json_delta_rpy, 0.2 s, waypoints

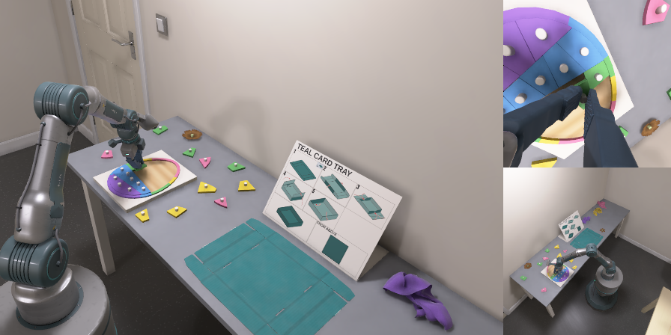R 660 148 818, 29 8 -95, 92 26 30, 11. Base. Camera -430 -756 1768, 76 29 -57, 39 -92 5

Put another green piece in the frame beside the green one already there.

{"arm": {"position": {"x": -0.2, "y": 0.0, "z": -10.7}, "rotation": {"roll": -0.2, "pitch": 0.8, "yaw": 0.5}, "grip": 0.08}}
